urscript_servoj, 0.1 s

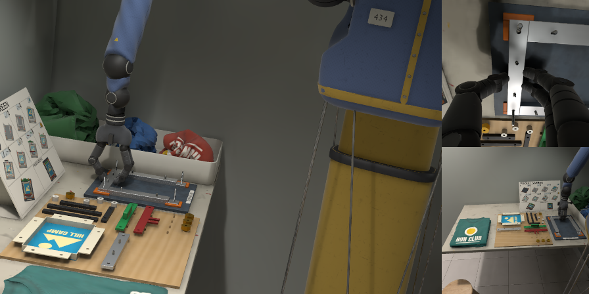R joints 37 100 -107 104 -21 -4 -19, 172 -791 34, 0 2 -100, -30 95 2, 24, tips 0 -23 175, 15 23 177, -15 23 178. Torso joints 944. Camera 2032 233 803, -90 -33 -28, -38 91 15
servoj([0.6462, 1.7527, -1.8588, 1.8227, -0.3680, -0.0773, -0.3265])
rq_move(215)
set_thumb([0.000, -0.023, 0.175])
set_index([0.015, 0.023, 0.177])
set_middle([-0.015, 0.023, 0.178])
set_torso([0.944])

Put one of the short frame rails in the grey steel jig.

servoj([0.6465, 1.7536, -1.8582, 1.8234, -0.3690, -0.0769, -0.3262])
rq_move(214)
set_thumb([0.000, -0.025, 0.176])
set_index([0.015, 0.025, 0.177])
set_middle([-0.015, 0.025, 0.178])
